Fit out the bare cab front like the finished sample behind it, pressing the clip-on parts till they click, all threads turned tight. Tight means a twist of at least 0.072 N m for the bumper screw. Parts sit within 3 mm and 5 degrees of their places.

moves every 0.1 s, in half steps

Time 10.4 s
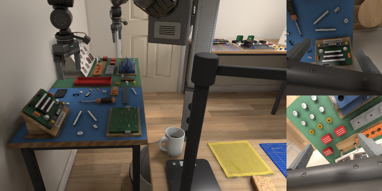C528 R449598666500600500473500404110e505506672 L424583449500600500473500404110e447469411

hold
R500494500 L500494500
R500482500e500482500 L500482500e500482500
R500466500e500464500 L500466500e500466500
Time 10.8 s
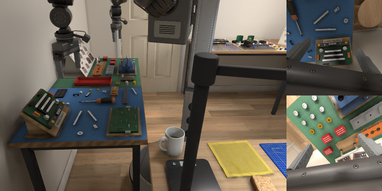C528 R449596666500600500473500404110e505505672 L424580449500600500473500404110e448468411

R500450500e500454500 L500450500e502452500
R502444499e502452500 L502444500e504448499
R502446500e502452500 L502448500e502450499
R500454500e500452500 L500454500e500454500
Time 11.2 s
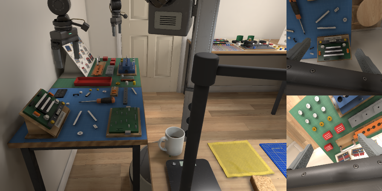C528 R449585666500600500473500404110e505496672 L424569449500600500473500404110e448458411

R500458500e498456500 L500458500e500456500
R498460500e500458500 L500460500e500458500
R500460500e500460500 L500460500e498460500
R500468500e498462500 L500468500e494464500
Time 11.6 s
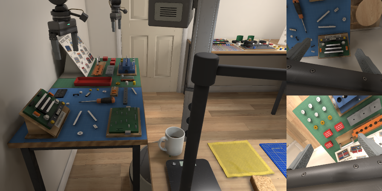C528 R449577666500600500473500404110e505487672 L424561449500600500473500404110e448450411

Le493480502
hold
hold
hold
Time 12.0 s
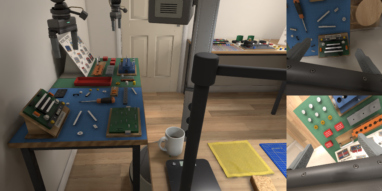C528 R449576666500600500473500404110e505484672 L424561449500600500473500404110e447447411

hold
L502498499
R504500499500498500500
R512506495500490500500
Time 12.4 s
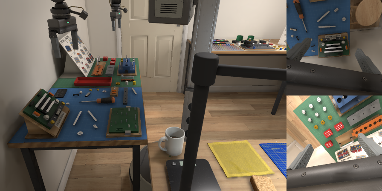C528 R449576666500600500474500403110e505484672 L424560449500600500473500404110e447447411

R527518484502474499500
R546528473503456497500
R564536461503440497500
R578540452501428496500
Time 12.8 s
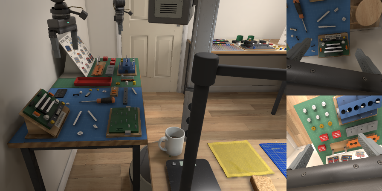C528 R459582660502600502507502400110e509486674 L424560449500600500473500404110e447447411

R587540442500422498500
R588534438498422500500
R582524439496430501500
R574518445496440501500
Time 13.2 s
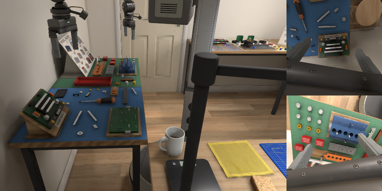C528 R476589648501600502556501417110e517489678 L424560449500600500473500404110e447447411

R557510457496456501500
R534504474496474501500
R513500489498488500500
R503500497
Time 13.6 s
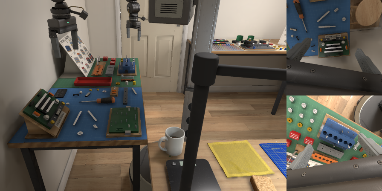C528 R482590643500600500569500428110e522491679 L424560449500600500473500404110e447447411

hold
hold
hold
R500500500 B500500502
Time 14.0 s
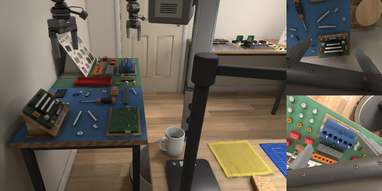C528 R482590643500600500569500428110e522491679 L424560449500600500473500404110e447447411

B500500507
B500500516
B500500525
R499498498 B500500534
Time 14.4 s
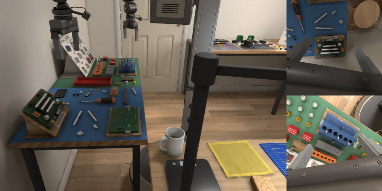C528 R476590640500600500573500432110e515491678 L428560443500600500478500402110e452447407

L501500496 B500500541
R499498498 B500500549
B500500555
R499500498 L500500498 B500500561
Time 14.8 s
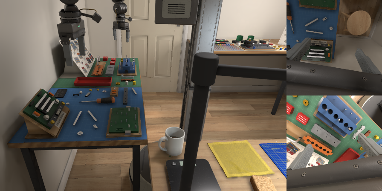C528 R461590629500600500581500442110e493491671 L440560428500600500491500400110e469447394

B500500566
B500500572
L502500499 B500500575
L502500499 B500500578
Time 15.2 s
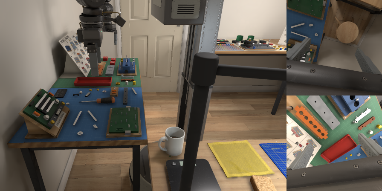C528 R437590605500600500593500463110e462491656 L465560404500600500515500401110e498447380

B500500581
B500500583
B500500584
B500500584
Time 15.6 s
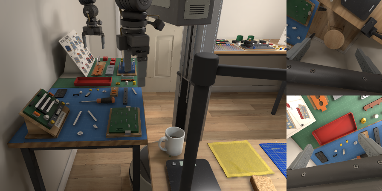C528 R420590575500600500599500487110e432491631 L497560387500600500539500408110e534447372

B500500582
B500500581
B500500578
B500500574
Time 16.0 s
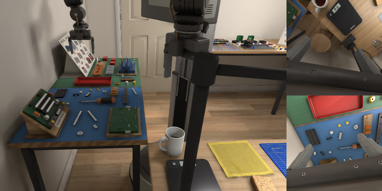C528 R411590543500600500599500510110e409491599 L530560379500600500559500420110e570447373

B500500570
B500500563
B500500558
R500500502 B500500552
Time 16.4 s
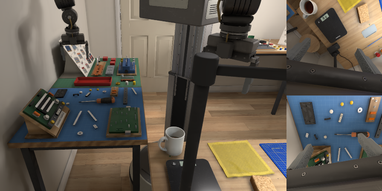C528 R409590519500600500596500527110e396491571 L554560378500600500572500431110e598447380

B500500545
B500500536
R500500502 L498500501 B500500529
B500500521
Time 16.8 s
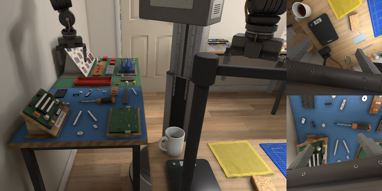C528 R410590502500600500592500539110e391491553 L571560379500600500580500440110e614447387

L496498501 B500500512
R499500504
hold
hold
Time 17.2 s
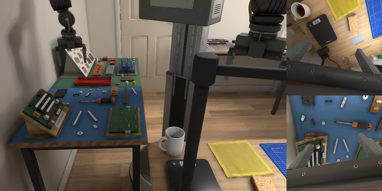C528 R411590501500600500592500540110e391491550 L573560380500600500581500441110e617447388

L500500500
hold
hold
hold
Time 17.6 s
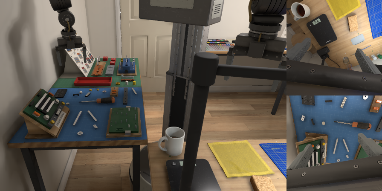C528 R411590501500600500592500540110e391491550 L573560380500600500581500441110e616447388

hold
R494500500
R484500498
R470502494
R458510493500500500460
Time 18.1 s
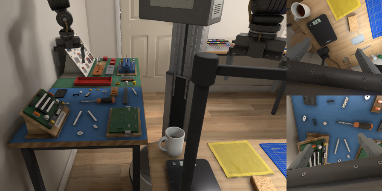C528 R409590501500600500592500540110e391491551 L573560380500600500581500441110e616447388

R450536493500500500460
R446568492500500500460
R446596492
R446612492500500500460e503554464
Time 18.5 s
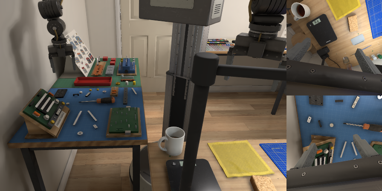C528 R397601499500600500592499540082e391497548 L573560380500600500581500441110e616447388

R446622492500500502460e507562458
R447620490498500501460e511570451
R450622493498500501467e515574448
R452614494
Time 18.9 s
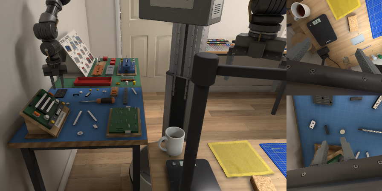C528 R387626497501600500592499540024e393510538 L573560380500600500581500441110e616447388

R464590495
R476562496
R488532497
hold
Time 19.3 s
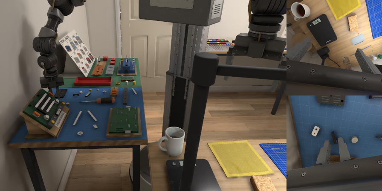C528 R381640497500600500592500540020e396521532 L573560380500600500581500441110e616447388

hold
R500498500
hold
R500508500
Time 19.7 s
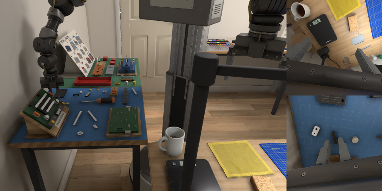C528 R381640496500600500592500540020e397521532 L573560380500600500581500441110e616447388

R500522500500498500500
R502530500
R502532500
R502526500
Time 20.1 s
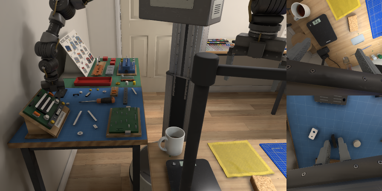C528 R382646496500600500591500541020e398525530 L573560380500600500581500441110e616447388

R500518500
R500508500500500500480
hold
R500500500
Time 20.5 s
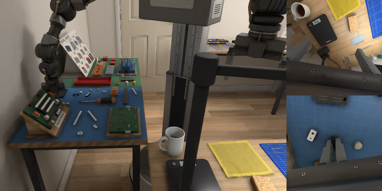C528 R382647496500600500591500540008e399527529 L573560380500600500581500441110e616447388

hold
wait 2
R502490500
R504472499
R522448495500504500500
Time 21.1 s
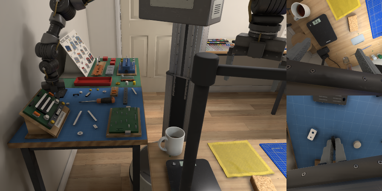C528 R382645496500600500591500541008e398525530 L573560380500600500581500441110e616447388

R550424490502508500500
R584414480500510500500e478438523
R614412467500512498500
R629432455500512498500
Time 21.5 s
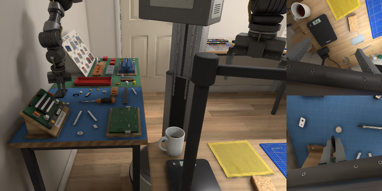C528 R393631494499600499593501536008e394514535 L573560380500600500581500441110e616447388

R630460443502514499500
R627484434502514499500e519516420
R620496426500514498500e527520404
R616500418500514500500
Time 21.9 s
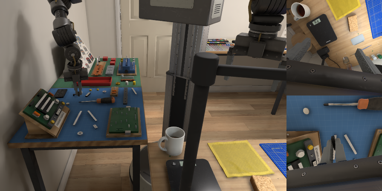C528 R419624482500600500596500527008e397515521 L573560380500600500581500441110e616447388

R613500415500514500500
R612500411500514500500
R608502410500514500500e565526391
R604512409500514500500e575528393
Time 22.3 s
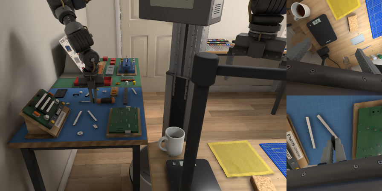C528 R441624465500600500599500517008e408521500 L573560380500600500581500441110e616447388

R600526410500514500500e585534402
R588546422500512500500e586544423
R571562440498510500500e580552444
R542564463498506500500
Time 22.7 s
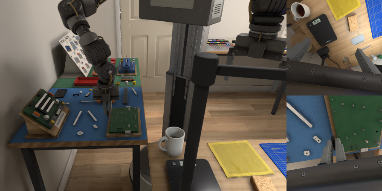C528 R462632447500600501600500507008e425530483 L573560379500600500581500441110e616447388

R516548486
R502530499
hold
hold
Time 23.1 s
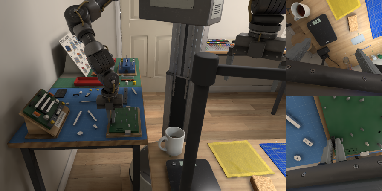C528 R464639445500600500600500506008e430535482 L573560380500600500581500441110e616447388

hold
hold
hold
R499500498
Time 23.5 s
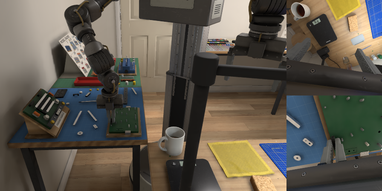C528 R464639445500600500600500506008e430535482 L573560379500600500581500441110e616447388

R497500495500502500500
R499502496
R500504500
R500508500
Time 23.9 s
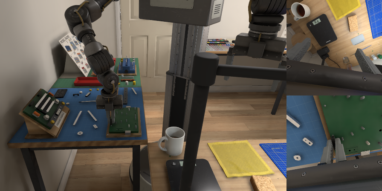C528 R464640445500600500600500505008e430535482 L573560380500600500581500441110e616447388

R500508500
R500510500
R500514502
R500520502
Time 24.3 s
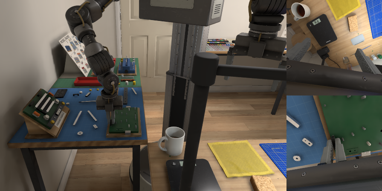C528 R464640444500600500600500506008e431535482 L573560380500600500581500441110e616447388

R500524502
R500526502500500500500
hold
hold
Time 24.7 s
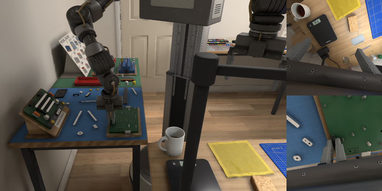C528 R464640444499600500600501506008e431536482 L573560380500600500581500441110e616447388

R500520502
R500514502
R500508502
R500502502
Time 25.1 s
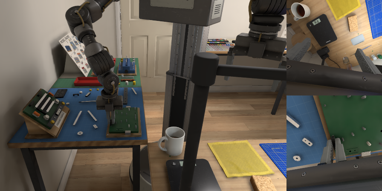C528 R464640444500600500600500506008e431536482 L573560380500600500581500441110e616447388

R500496502
R500492502
R500490500
hold
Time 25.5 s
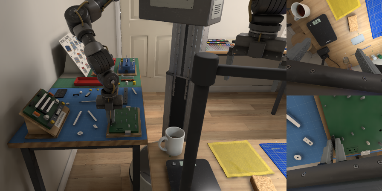C528 R464639445500600500600500506008e430535482 L573560380500600500581500441110e616447388

hold
hold
R500504502
R501508502
R501510502
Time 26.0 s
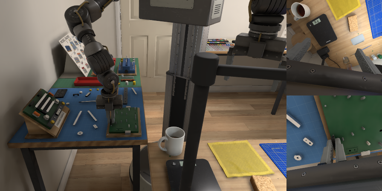C528 R464640445500600500600500506008e430535482 L573560380500600500581500441110e616447388

R500508500
R500510500
R500512500
R500512500
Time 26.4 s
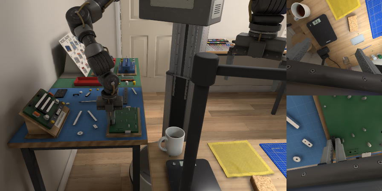C528 R464642445500600500600500506008e431536482 L573560380500600500581500441110e616447388

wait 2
R500506500
R500508500
R500512500
R500516500
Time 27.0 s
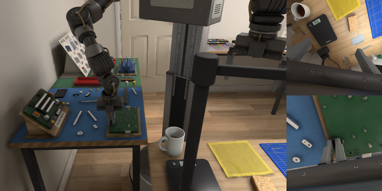C528 R464642445500600500600500506008e431537482 L573560380500600500581500441110e616447388

hold
hold
hold
R500508500e503498497
R500500500
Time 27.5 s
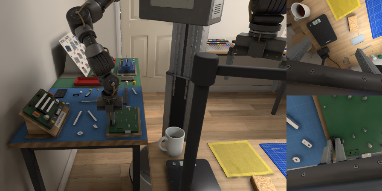C528 R464642445500600500600500506008e431536482 L573560380500600500581500441110e616447388

R500498500
hold
hold
hold
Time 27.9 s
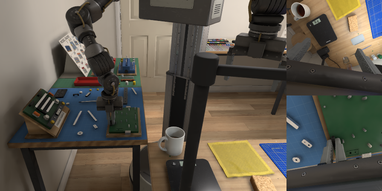C528 R464642445500600500600500506008e431536482 L573560380500600500581500441110e616447388

hold
R500498500500500500510
R500498500500500500506
hold
R500498500
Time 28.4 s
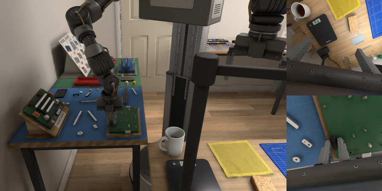C528 R464641445500600500600500506013e431536482 L573560380500600500581500441110e616447388

R500492500
R500480500
R494470507500494500500
R485466519500484500500
